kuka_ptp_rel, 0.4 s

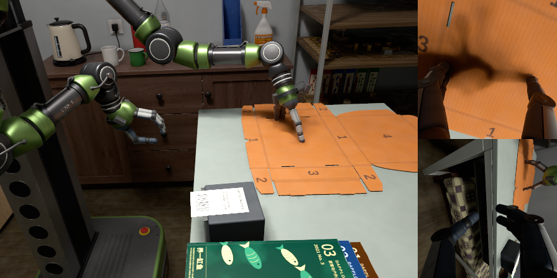R joints -61 -30 133 -10 -97 54, 304 -43 49, 78 8 -62, 61 6 79, 30, tips 0 -24 145, 12 23 146, -12 23 146. L joints -13 36 56 31 -66 107, 723 40 16, 19 8 -98, 26 -96 -3, 126, tips 0 79 144, 12 -74 147, -12 -76 146. Torso joints 600. Base. Camera 488 -889 526, -3 86 -51, 100 1 -4

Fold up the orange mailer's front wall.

R: PTP_REL {A1 0.18, A2 -0.20, A3 -1.25, A4 0.05, A5 1.46, A6 0.08}
R: GRIP(29.8)
L: PTP_REL {A1 1.08, A2 -8.30, A3 13.77, A4 0.25, A5 -7.00, A6 3.08}
L: GRIP(119.5)
L: SET_thumb({thumb_x 0.0, thumb_y -2.8, thumb_z 0.4})
L: SET_middle({middle_x 0.0, middle_y 2.2, middle_z 1.3})
